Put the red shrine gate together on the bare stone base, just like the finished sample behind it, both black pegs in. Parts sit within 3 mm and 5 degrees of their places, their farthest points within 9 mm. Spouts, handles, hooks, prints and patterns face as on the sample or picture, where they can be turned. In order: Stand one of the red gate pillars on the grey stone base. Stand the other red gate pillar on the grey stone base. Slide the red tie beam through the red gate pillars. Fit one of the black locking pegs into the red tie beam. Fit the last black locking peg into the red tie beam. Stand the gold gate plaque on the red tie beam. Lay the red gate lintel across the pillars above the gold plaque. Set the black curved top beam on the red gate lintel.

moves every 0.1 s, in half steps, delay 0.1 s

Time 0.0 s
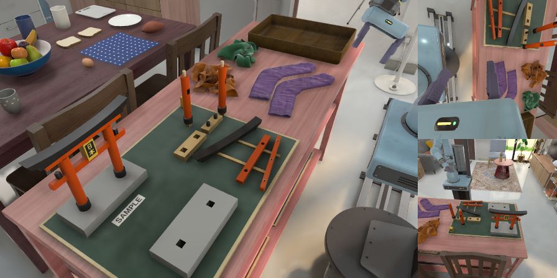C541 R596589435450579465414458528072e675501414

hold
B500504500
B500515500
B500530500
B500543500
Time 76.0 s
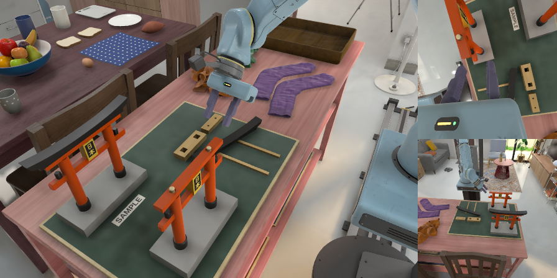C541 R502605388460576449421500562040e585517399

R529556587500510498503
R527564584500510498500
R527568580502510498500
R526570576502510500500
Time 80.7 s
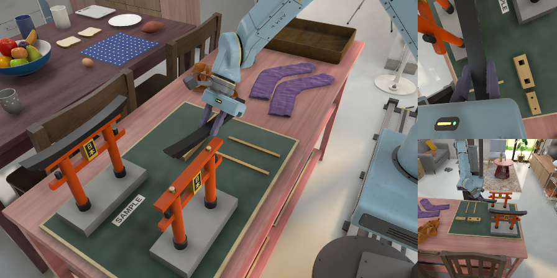C541 R496620395459578453425500566027e575525404

R467430419500490500500
R471434415500490500500
R478440410500488500500
R486452405500488500500
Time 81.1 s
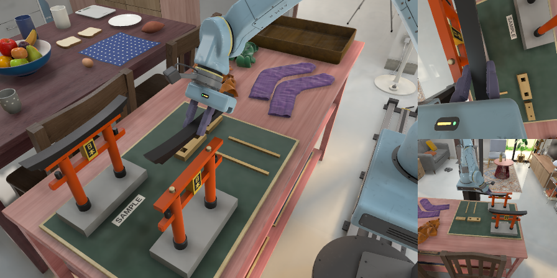C541 R489605376463578450420500560027e577522393

R500472405500490500500
R513496410498492500500
R509516433
R497522456500498500500
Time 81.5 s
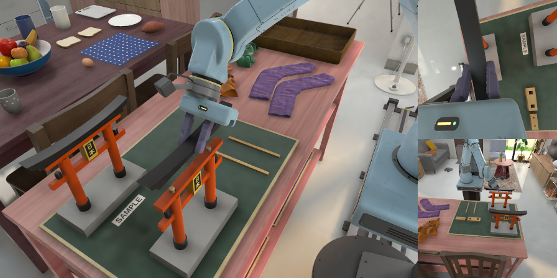C541 R490601357466578448416500554027e578521384

R496516478
R499504494
hold
hold
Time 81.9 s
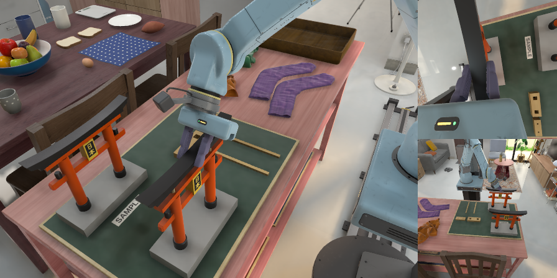C541 R489604353466578448416500554027e576522382

R500500500
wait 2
R500502500
R500506500
R500510498
R500512498
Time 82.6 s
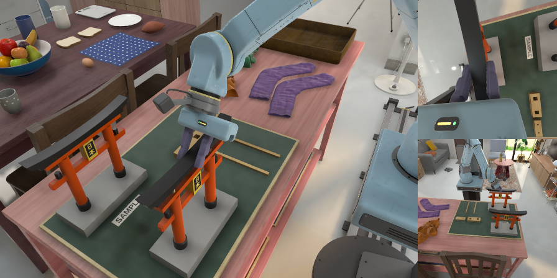C541 R489605353466578448416500554027e576522382

R500512500
R500512502
R502512500
R502510500
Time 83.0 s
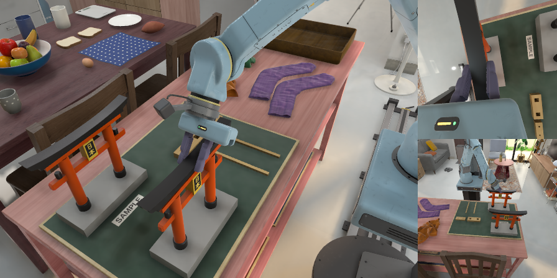C541 R489607353467578448416500554027e575523382

R500512500
R498516502
R500518500
R500518500
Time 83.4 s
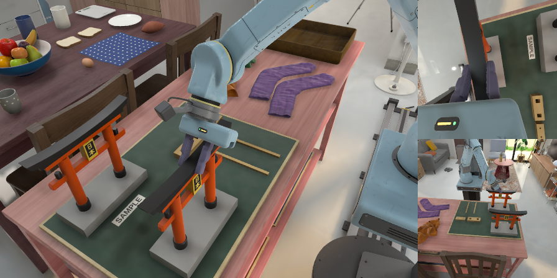C541 R489609352466578447416500554028e574523382

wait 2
R498512500
R498508500
R500502500
R500500500
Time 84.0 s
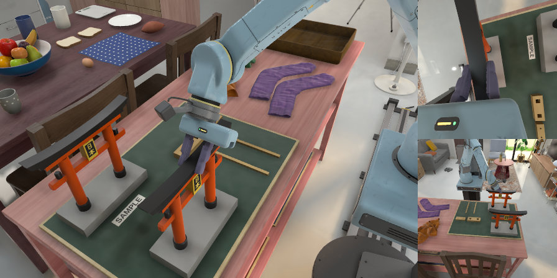C541 R489609352466578447416500554027e574524382

hold
hold
R500500502502500500513
hold
R500500500
